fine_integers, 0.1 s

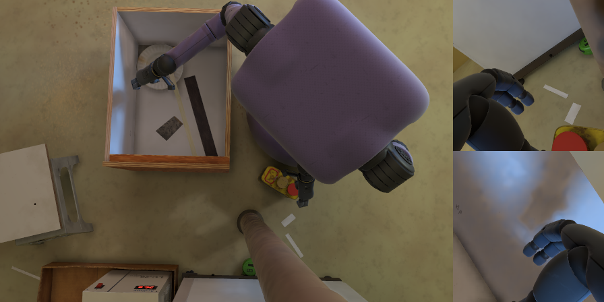R 477 -521 341, 0 -16 -99, 88 -48 7, 63, tips 17 1 106, 26 80 107, 7 80 107. L 338 228 293, 1 0 -100, -52 -85 0, 63, tips 17 -1 106, 26 -80 107, 7 -80 107. Camera 527 0 1787, -6 -7 -100, -72 69 0
47718,-52059,34071,25839,15291,-1280,6296,1674,97,10560,2632,7953,10668,718,7953,10668,33775,22759,29258,30207,-8538,93,6302,1706,-95,10574,2632,-7957,10695,718,-7957,10695

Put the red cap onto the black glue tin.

47727,-52057,33963,25843,15294,-1302,6291,1689,87,10573,2632,7942,10621,718,7943,10621,33757,22705,28961,30201,-8527,74,6289,1712,-71,10570,2632,-7877,10695,718,-7993,10692
